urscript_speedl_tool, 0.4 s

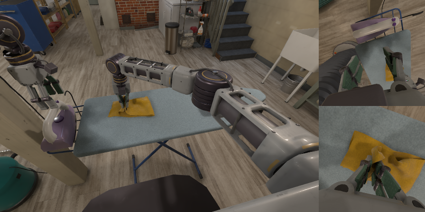R -189 523 543, -4 100 -2, 97 5 22, 10. L -394 338 377, 0 100 1, -21 -1 98, 70. Camera 1447, 0 71 70, 100 0 0

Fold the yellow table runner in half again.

speedl(in_tool([0.001, -0.035, 0.001, 0.00, -0.01, 0.00]), a=5) # right
rq_move(184) # right
speedl(in_tool([0.000, 0.000, 0.000, 0.00, 0.00, 0.00]), a=5) # left
rq_move(96) # left
